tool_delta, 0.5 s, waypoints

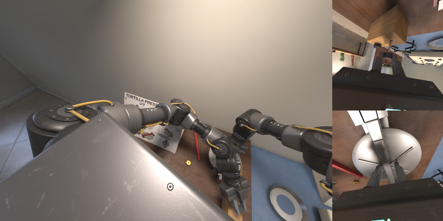R 363 687 204, -14 94 -31, 91 0 -42, 38. L 313 626 -34, 28 62 -74, 94 0 35, 25. Base. Camera 749, 0 78 62, 100 0 0

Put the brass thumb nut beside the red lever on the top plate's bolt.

R462509470506504515506 L487486415494516528475 B500500500
